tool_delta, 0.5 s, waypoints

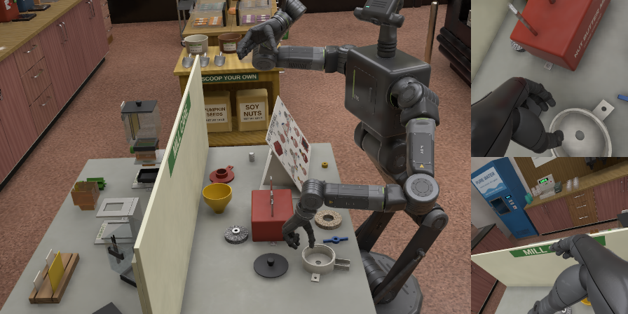R 38 508 1546, -14 51 -85, -99 2 17, 96, tips 15 -12 123, 21 106 124, 4 106 125, -13 107 122, -28 104 102. L 152 1062 1238, 28 95 -16, 81 -32 -50, 40, tips 15 -19 124, 24 -74 125, 6 -74 125, -10 -40 66, -21 -39 59. Base. Camera 1133, -3 50 86, 100 7 0

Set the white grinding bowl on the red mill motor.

R500500500500500500500 L502497505499500499490t500498500i500504500m500503500r500500500l500499500 B500500500
